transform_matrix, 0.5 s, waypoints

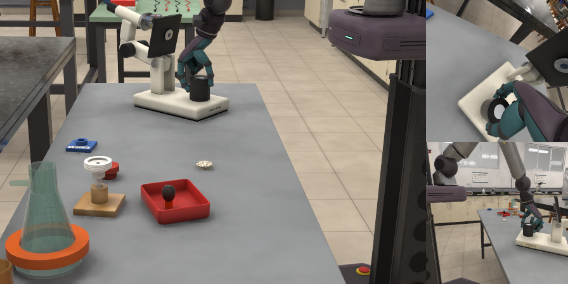R 442 -245 82, -25 18 -95, 79 -54 -31, 52, tips 15 12 124, 24 78 125, 6 80 125, -9 40 58, -21 40 53. Camera 786 1499 529, -20 -92 -33, -98 21 1
matrix: 0.567 0.786 -0.246 0.442 0.824 -0.536 0.184 -0.245 0.013 -0.307 -0.952 0.082; gripper: 0.052; thumb: 0.015 0.012 0.124; index: 0.024 0.078 0.125; middle: 0.006 0.080 0.125; ring: -0.009 0.040 0.058; little: -0.021 0.040 0.053

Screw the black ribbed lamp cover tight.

matrix: 0.975 -0.210 0.067 0.440 -0.221 -0.928 0.300 -0.247 -0.001 -0.307 -0.952 0.083; gripper: 0.037; thumb: 0.016 0.038 0.120; index: 0.023 0.065 0.123; middle: 0.005 0.064 0.121; ring: -0.010 0.042 0.056; little: -0.021 0.041 0.052
